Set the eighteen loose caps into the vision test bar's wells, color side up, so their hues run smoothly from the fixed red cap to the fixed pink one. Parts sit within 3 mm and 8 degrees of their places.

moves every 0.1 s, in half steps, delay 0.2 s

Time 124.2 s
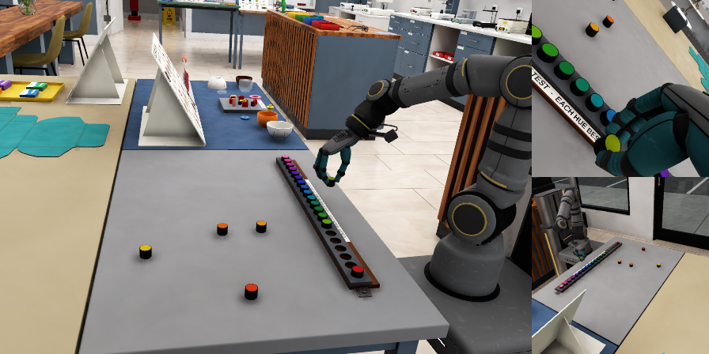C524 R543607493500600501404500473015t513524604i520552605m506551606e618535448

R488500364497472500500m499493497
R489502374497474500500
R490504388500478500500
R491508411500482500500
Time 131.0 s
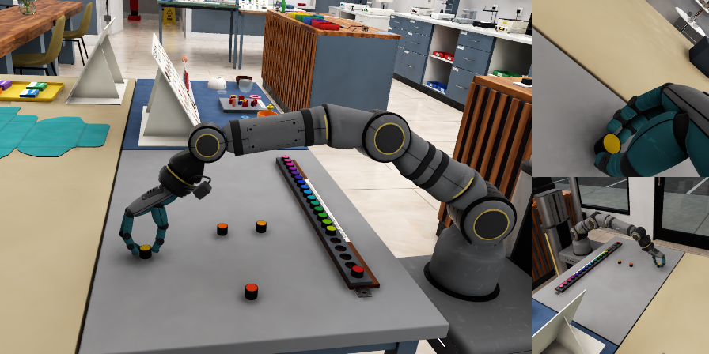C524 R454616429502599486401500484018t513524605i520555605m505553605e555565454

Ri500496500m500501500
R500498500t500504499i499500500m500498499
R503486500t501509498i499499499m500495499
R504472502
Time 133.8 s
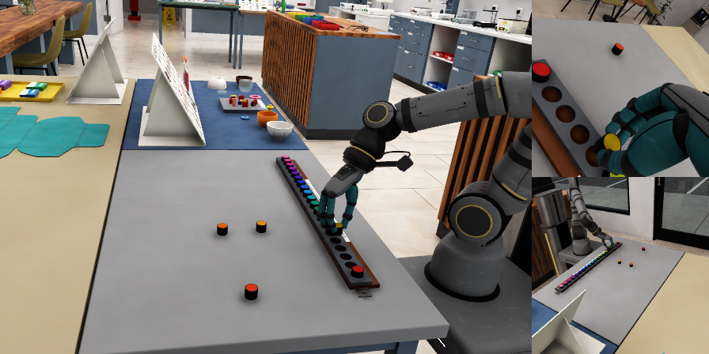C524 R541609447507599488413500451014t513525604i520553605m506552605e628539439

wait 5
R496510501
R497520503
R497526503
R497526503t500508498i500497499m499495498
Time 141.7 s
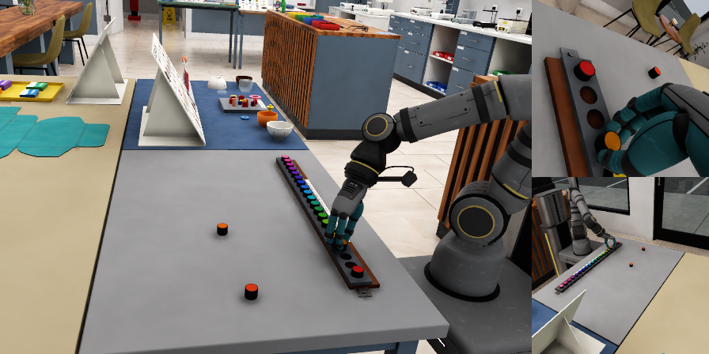C524 R543614441500600501432500426016t513525604i520555605m506553605e627538440

Rt500498500i500503500m500503500
Rt500494500i500506500m500506500
Rt500493500
Rt500493500
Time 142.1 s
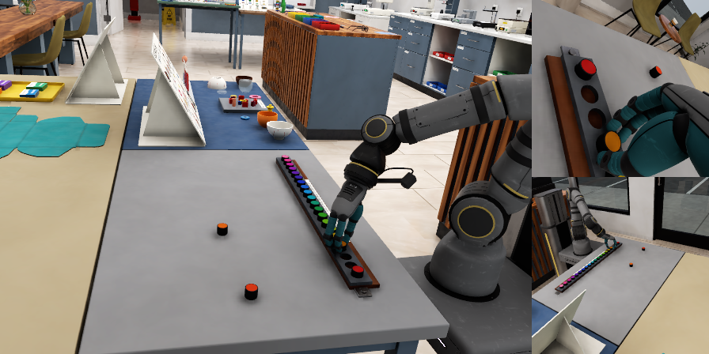C524 R542614441500600501432500426022t512523604i520558605m506557605e627538441

R498498501t500497500
R498488501
R496476501t500501500
R487468503500502500500i500499500
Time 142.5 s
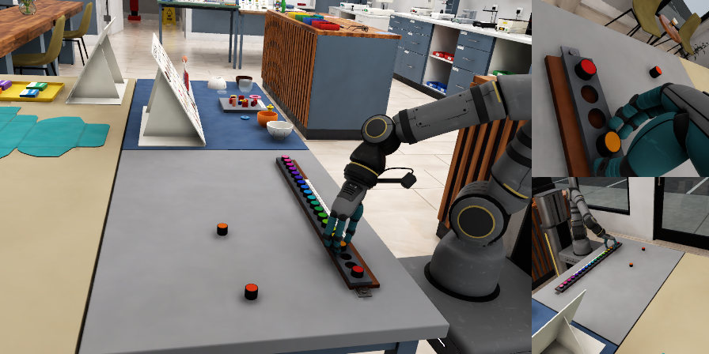C524 R542614441500600501432500426031t512517604i520562605m506560605e627538440

R471468506499504498500
R448472512499508498500
R425480516499512498500
R402488519500516500500
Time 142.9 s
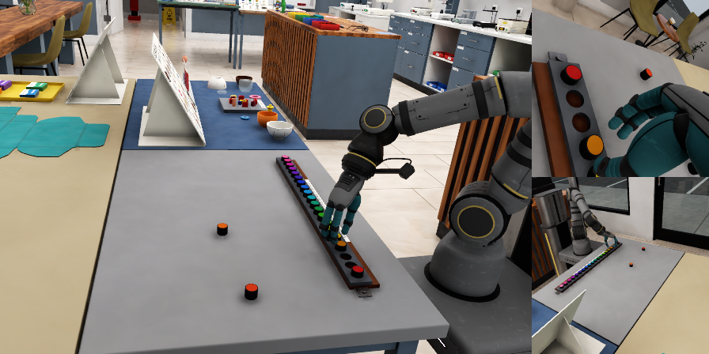C524 R538609441500600500431500428030t512518604i520561605m506560605e625537441

R387496524500520500500
R377500524500520500500
R374500527500522503500
R374500527500522503500
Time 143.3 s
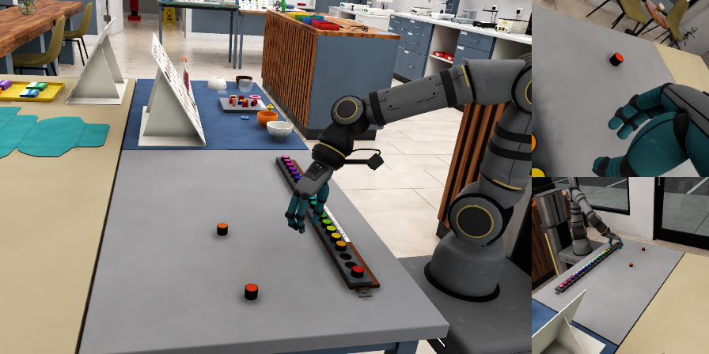C524 R521607445501600500424501435030t512518604i520561605m506560605e610535450

R377500524500520503500
R386504522498518501500
R399506519498516501500
R419510518501514502500
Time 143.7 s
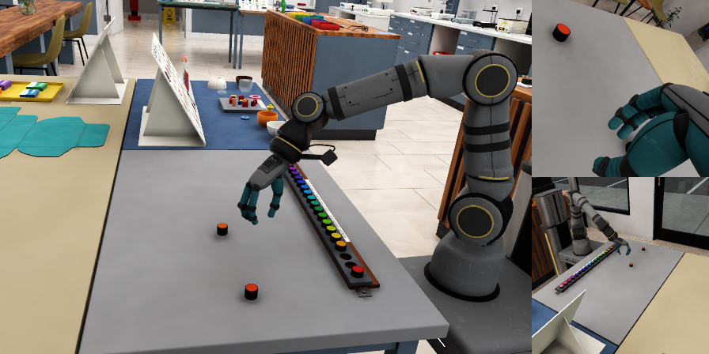C524 R500607450501600500417501445030t512518604i520561605m506560605e594537461

R438512513501512502500
R458512509
R473512505
R484508503501502502500
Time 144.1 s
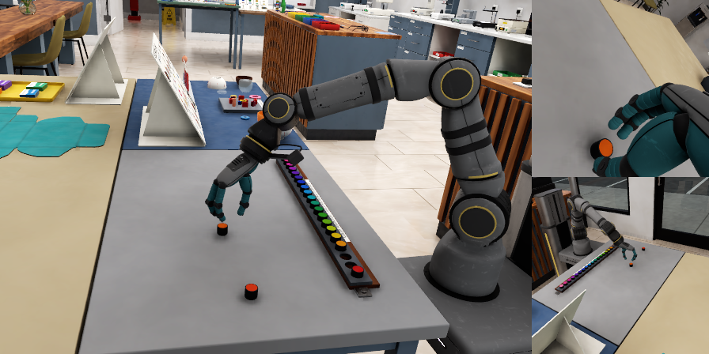C524 R488609453501600500413501451030t512518604i520561605m506560605e584541464

R491506502500502500500
hold
hold
hold
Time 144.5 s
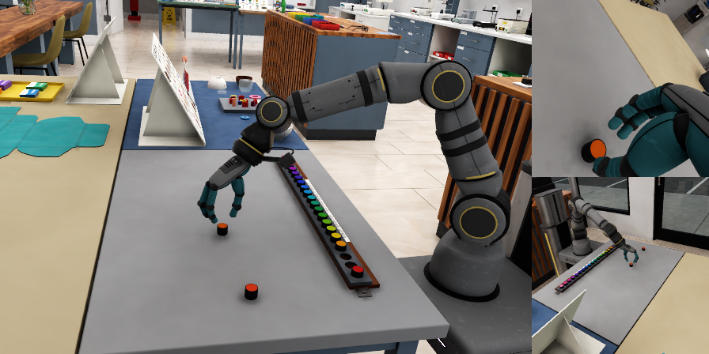C524 R486611453501600500412500452030t512518604i520561605m506560605e582542465

R500510500
R502520499e498502510
R500528497
R499526498t500503500i500497500m500498500
R499522498t500505500i500495500m500496500
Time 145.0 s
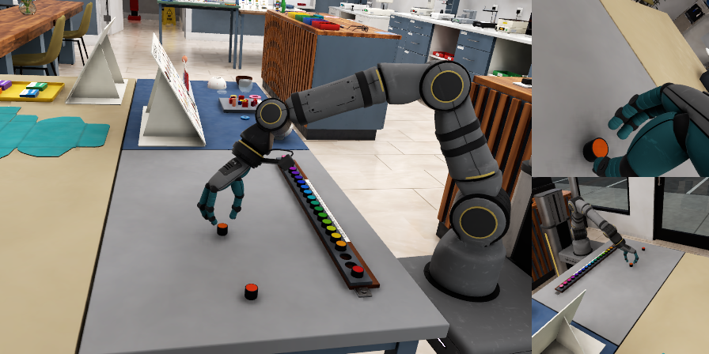C524 R486613453501600500412500452030t512518604i520561605m506560605e581543466

R500514500i500495500m500496500
R500508500t500504500i500495500m500495500
Rt500504500i500495500m500495500
Rt500504500i500495500m500495500
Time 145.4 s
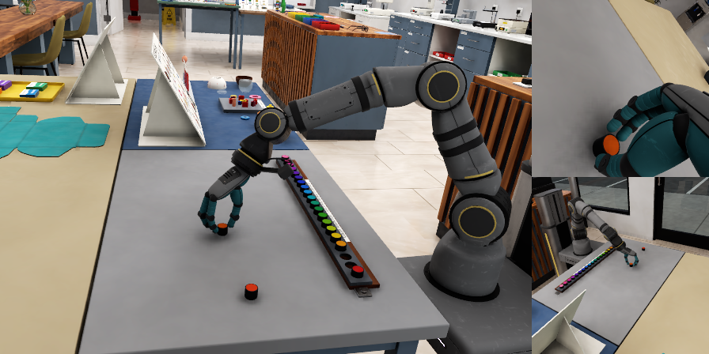C524 R486616453501600500412500452021t513523604i520556605m506556605e581543467

Rt500499500i500495500m500498500
Rt500503499i499499499
R500498500t501508498i499498499m500498499
R500486500t501510498
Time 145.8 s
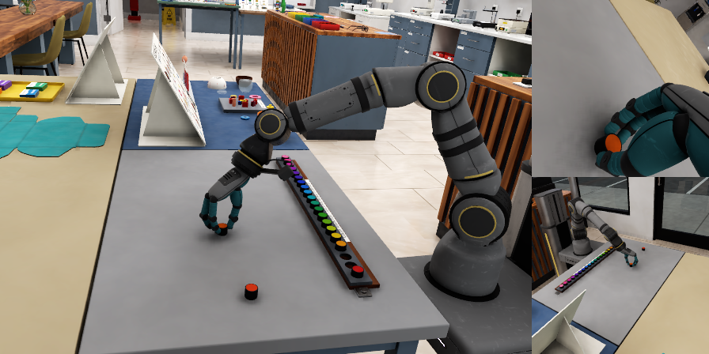C524 R486616453501600500412500452017t512523605i521551606m506553605e581543467

R503470500t501508498
R513458497500498500500i499496499m499496498
R528456493500494500500
R553462482500490500500
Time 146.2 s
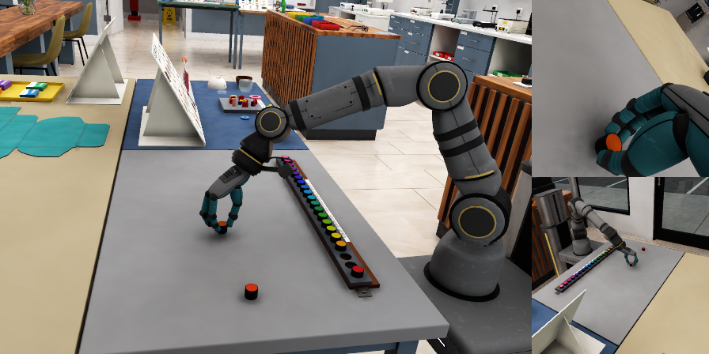C524 R486614453501600500412500452015t513525604i520553606m506554605e582542466

R576470476500486500500
R600482467500480500500
R616492464500478500500t500508498i500495499
R624498462500476500500t500509498m500496499
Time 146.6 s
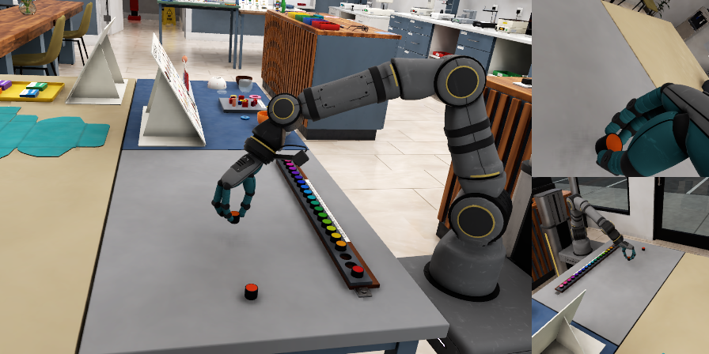C524 R496607450500600500416500446015t513525604i520552605m505553605e593537461

R626500460500474500500t501510497i499494498m500495498
R626500460500474500500
R626500460499474498500t501511497m500494498
R616502464499478498500
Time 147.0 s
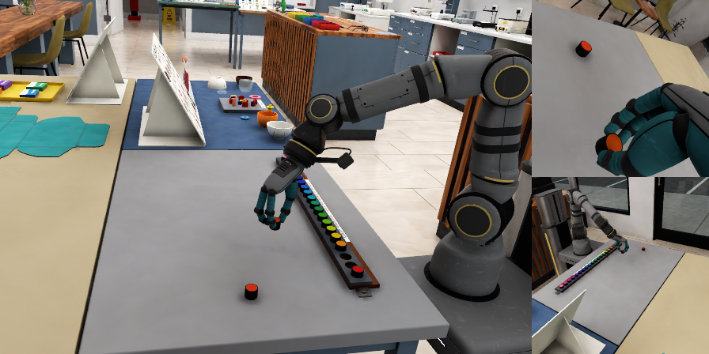C524 R517607443499600500424499435014t512525604i520552605m505553605e610534449

R601504468499480498500
R580508475500484497500
R561508480500486497500
R541508487e533514480
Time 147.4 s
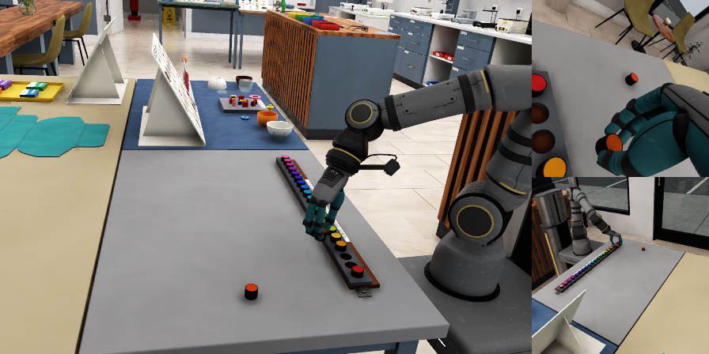C524 R536607436499600500433499426014t512525604i520551605m505553605e626538440

R526508491499494498500
R515506496
R507504499
R503502500500498500500
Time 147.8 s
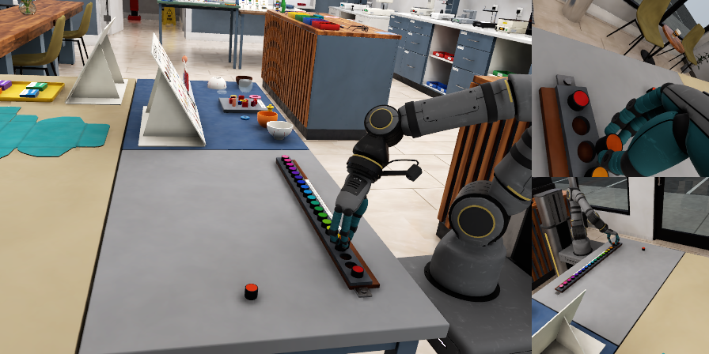C524 R543609433500600500437500422014t512525604i520551605m505552605e630540438

hold
hold
hold
R497510500
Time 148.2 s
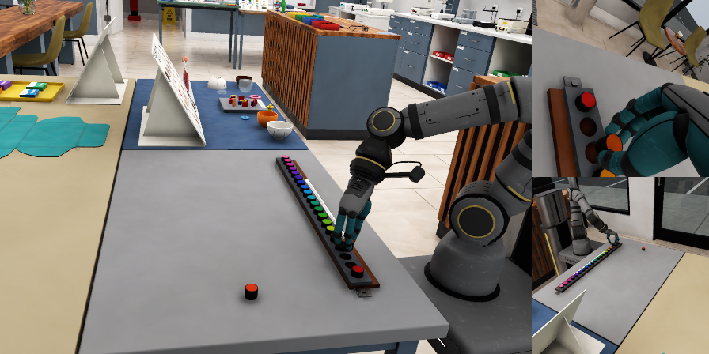C524 R544609433499600500438499422014t512525604i520551605m505552605e631540438

R498518501
R498526501
R500524500t501508498i499496499m500496499
R498520501t500503500i500499500m500499500
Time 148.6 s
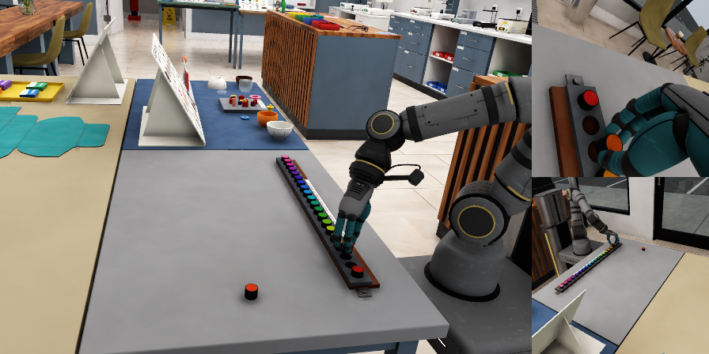C524 R544611433500600500438499422014t512525604i520551605m505552605e630539438

R498514501t500499500i500501500m500501500
R497508500t500499500i500501500
Rt500498500i500502500m500502500
Rt500498500i500503500m500503500
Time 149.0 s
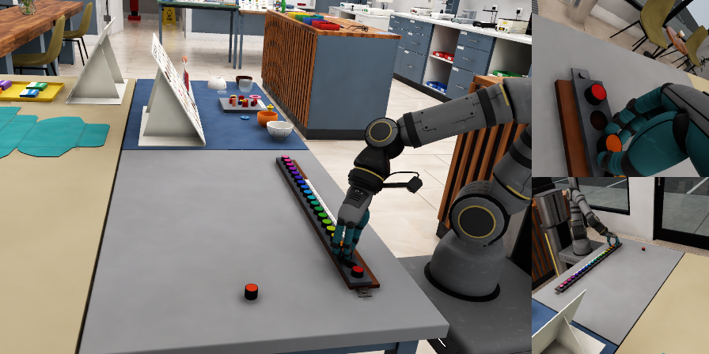C524 R544614433499600500438499422017t512524605i520553606m505554605e629539439

Rt500494500i500507500m500506500
Rt501493500
Rt501493500
Rt501495500
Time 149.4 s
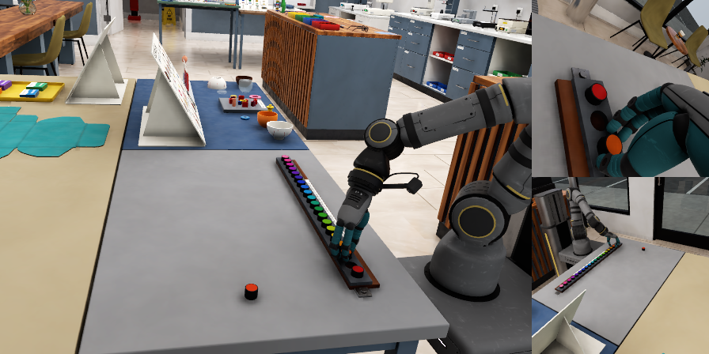C524 R544614433499600500438500422027t512519604i520559606m505559605e629539439

R498494501t500499500
R498480501t500502500i500501500
R498466501
R498458501
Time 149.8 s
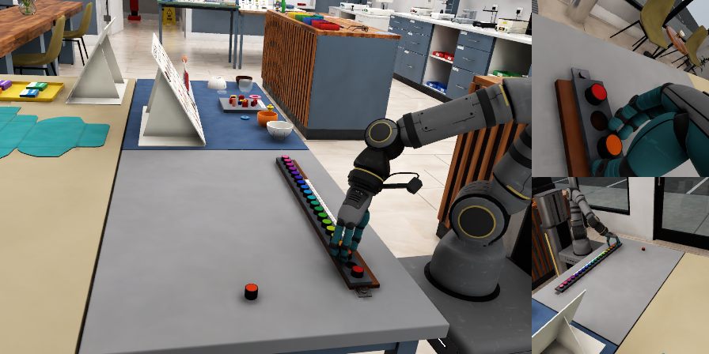C524 R544613433500600500438499422032t513516604i520560606m505560605e629539439

R500458500
R498462501
R498472501
hold
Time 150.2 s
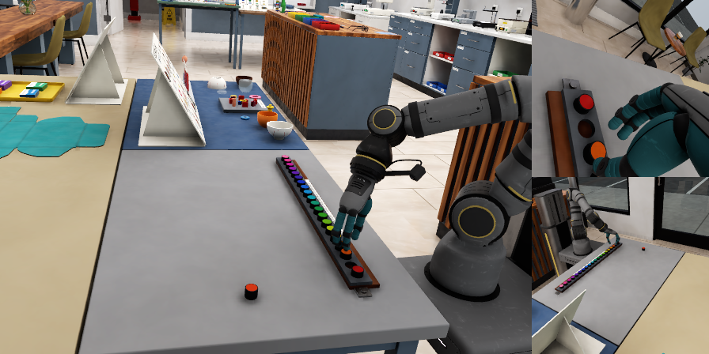C524 R544606433499600500438499422030t513518604i520561606m505560605e632540438

hold
hold
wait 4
R492496496499502498500
R484492490499504498500
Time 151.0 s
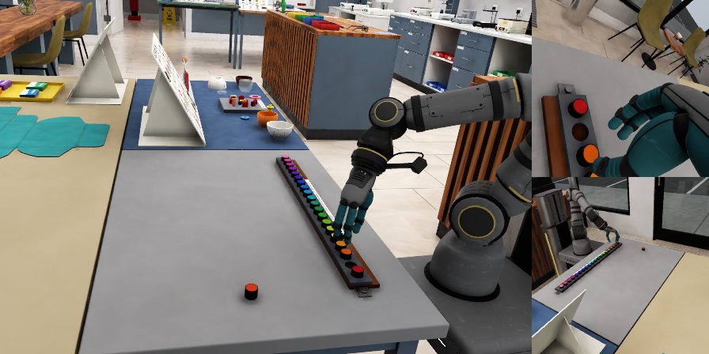C524 R544604433499600500438499422030t513518604i520561606m505560605e632540437

R468488480496510495500e476492502
R450488468493514495500e461488506
R430492457491520492500
R414496447488524492500
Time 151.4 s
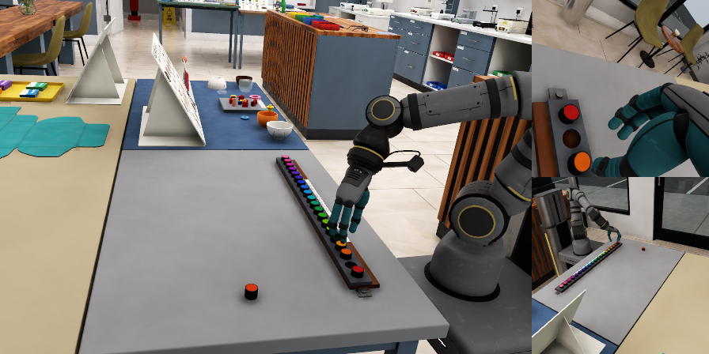C524 R538603429502600497433499426030t513518604i520561606m505560605e629539438

R406498440487528490500
R401500437485528489500
R401500437485530489500
R401500437487528490500
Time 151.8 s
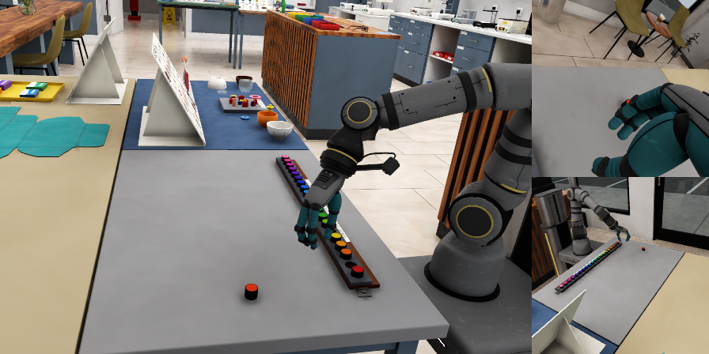C524 R525602421507599490423499436030t513518604i520561606m505560605e615535445

R410502442488526492500
R421504449489524493500
R437510459491520495500
R452512467492516496500
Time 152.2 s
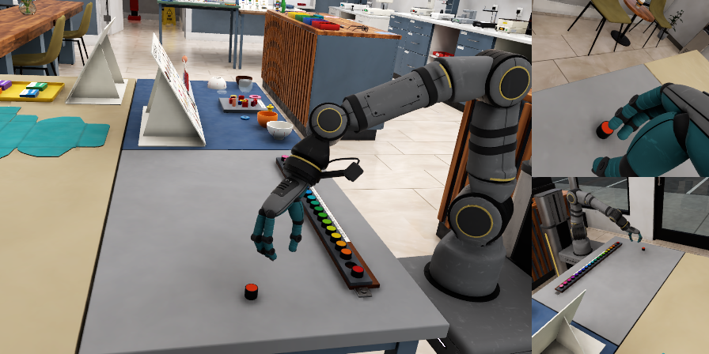C524 R508603410511598481413500450030t513518604i520561606m505560605e597536456

R466514478
R477512485496506498500
R486510493
hold
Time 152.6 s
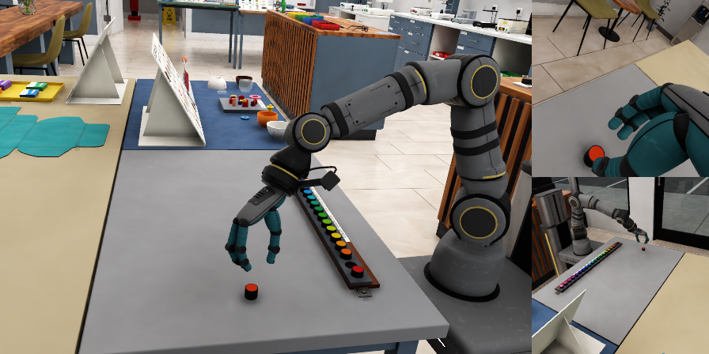C524 R502605406512597477411500455030t513518604i520561606m505560605e589538458

R497502500
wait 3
R498504501
R498514501e500516503
R498526501e500528503
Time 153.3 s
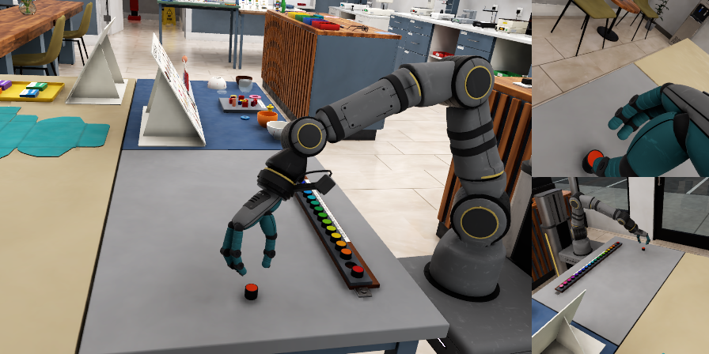C524 R501606405512597477410500455030t513518604i520561606m505560605e588539458

R500530500e501532502
R500520500e503522500
Re500510500
hold
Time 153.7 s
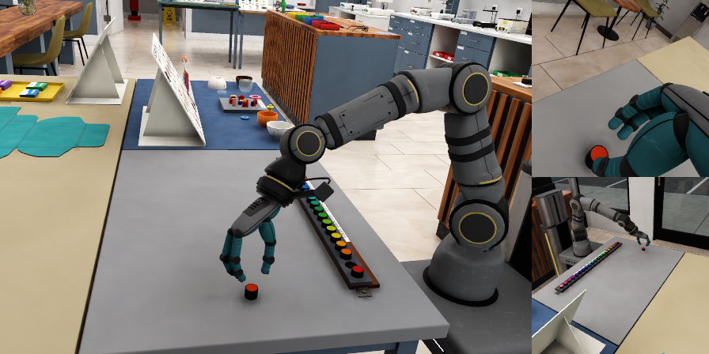C524 R501610405512597477410500455030t513518604i520561606m505560605e588543459

hold
R498510501
R500520500
R500528500
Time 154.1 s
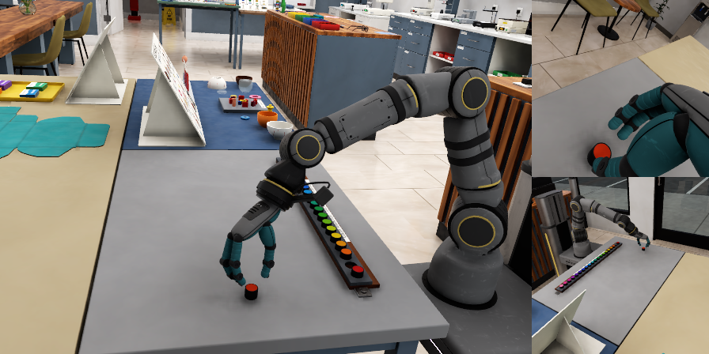C524 R501611405512597477410500455030t513518604i520561606m505560605e587544459

R500528500t500503500i500496500m500497500
R497522500t500505500i500494500m500495500
R497514500t500505500i500494500m500495500
Rt500505500i500494500m500495500
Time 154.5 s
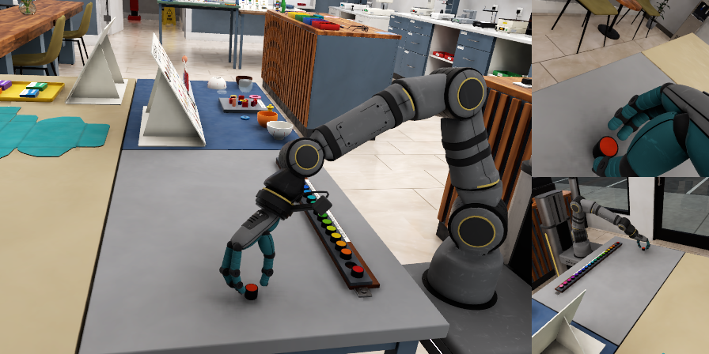C524 R501615405512597477411500455025t513520604i520558606m505558605e586544459

R500502500t500504500i500494500m500495500
Rt500504500i500494500m500495500
Rt500499500i500499500m500494500
Rt500504499i499497499m500499499
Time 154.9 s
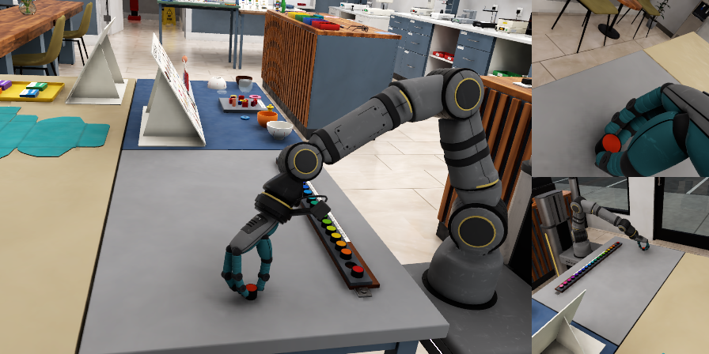C524 R501616405512597477410500455016t513523605i521552606m505552606e585545460

R498498501t501509497i499496498m500498498
R501488502t501514496i499494498m500497498
R503472503m500496498
R511460507t501511497m500495498
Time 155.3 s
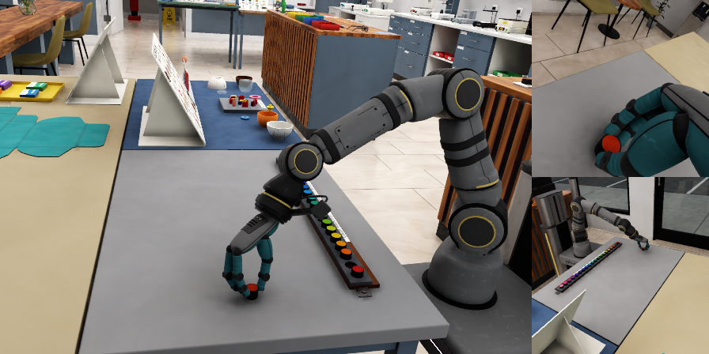C524 R501616405512597477411500455014t513524604i520551606m505552605e585545459

R524456514
R547460526500496500500
R570470538500494500500
R591484550500492500500
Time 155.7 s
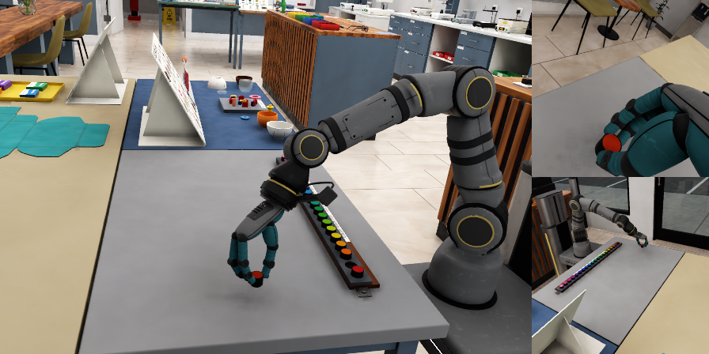C524 R505609407512597477411500455014t513525604i520551606m505552605e592542458

R603496555502492499500
R611500558500490500500
R613500557500490500500
R604498554499490498500
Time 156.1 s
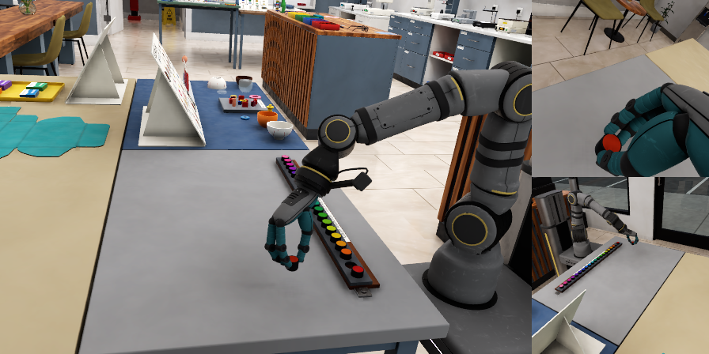C524 R522607416513597478413500451014t513525604i520551606m505552605e612540445

R594502547499492498500
R574504540499492498500e561524467
R557508531
R538508521
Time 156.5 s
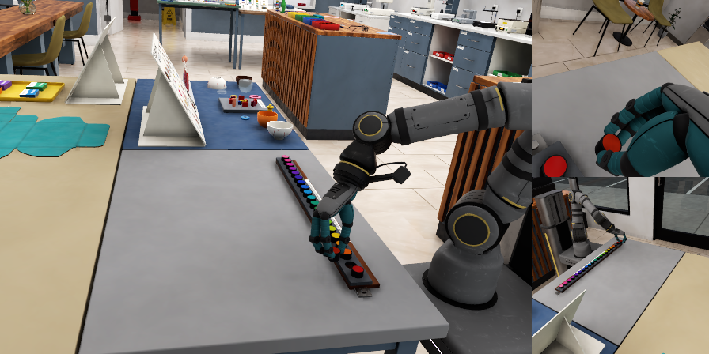C524 R539607424513597478415499447014t513525604i520551606m505552605e628544436

R524508514
R515506508
R507504505502498499500
hold
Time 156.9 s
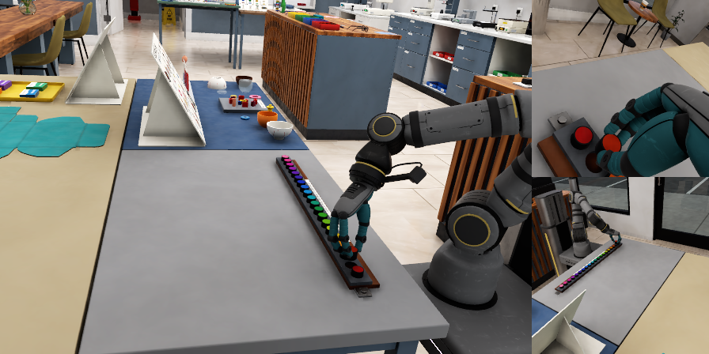C524 R545609426513597478416499446014t513525604i520551606m505552605e632546434

R498500501
hold
hold
R498508501
R498518501
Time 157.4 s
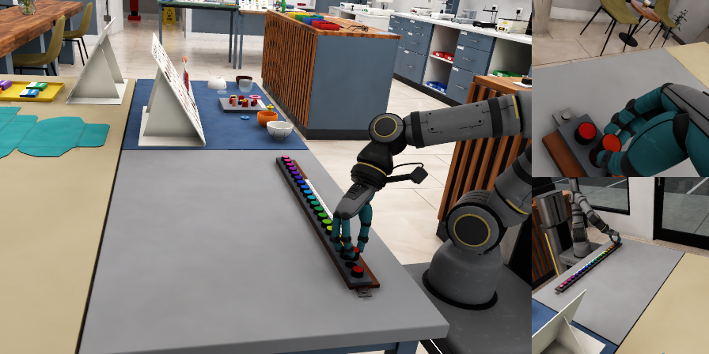C524 R545609427514597479416500445014t513525604i520551606m505552605e632546434

R498524501
R498524501t501508498i499495498m500496498
R498520501t500503500i500498500m500499500
R498514501t500499500i500501500m500501500
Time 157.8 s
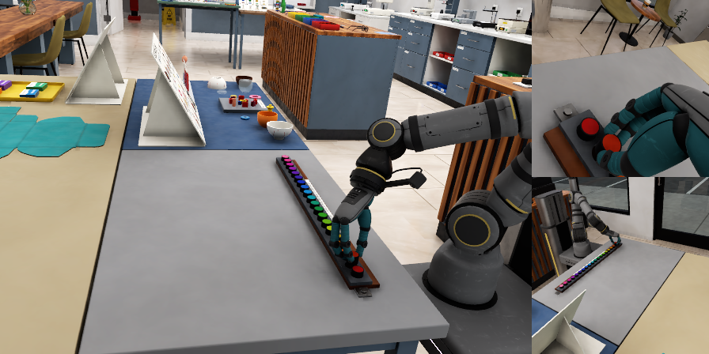C524 R545613427514597479416500445014t513524604i520551606m505552605e631546435

Rt500499500i500502500m500502500
Rt500498500i500502500m500502500
Rt500498500i500503500m500503500
Rt500495500i500507500m500508501
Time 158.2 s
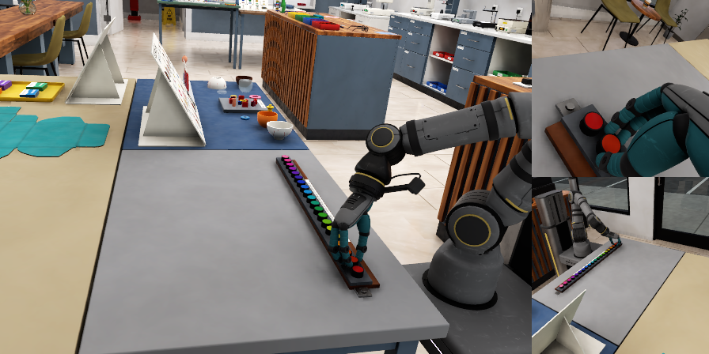C524 R545614427514597479416500445018t513522605i521553606m505553605e631545435

Rt500495500i500507500m500510501
Rt500497500i499505500m500509501
Rm500507500
Rm500502500
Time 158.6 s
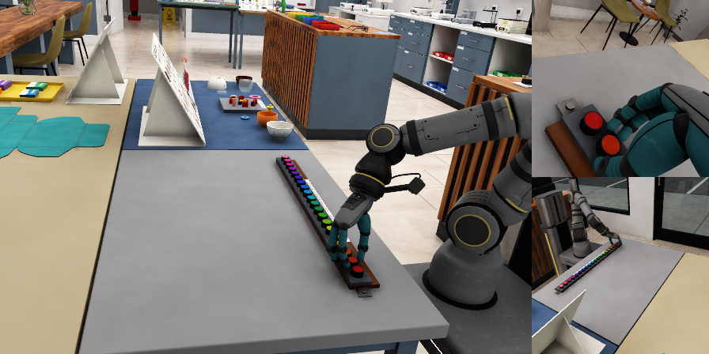C524 R545614427514597479416500445030t512518605i520560606m505561605e631545435

Rm500498500e501496510
Re503492526
Re504490539
Re505492543
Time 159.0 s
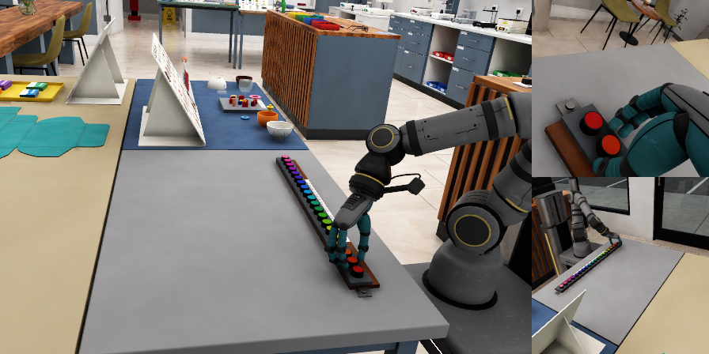C524 R545614427514597479416500445031t512517605i520561606m505562605e631545437

R498492501e506494539
R498480501e509500524
R498458501
R498440501
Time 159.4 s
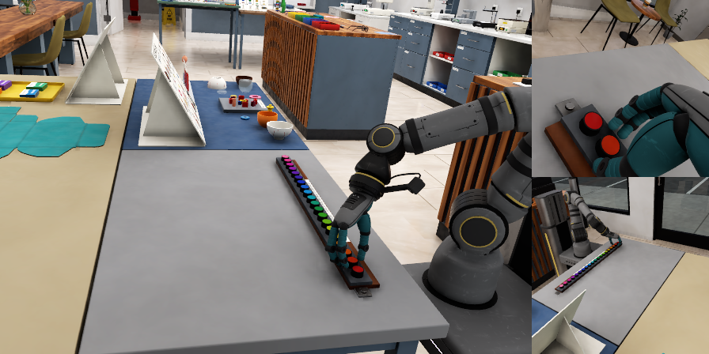C524 R545613427514597479416500445031t512517605i520561606m505561605e632544443

R499420498t500495500i500506500m500505500
R500410500t500493500i500507500m500507500
R498410501e512504505
R498420501e506500511
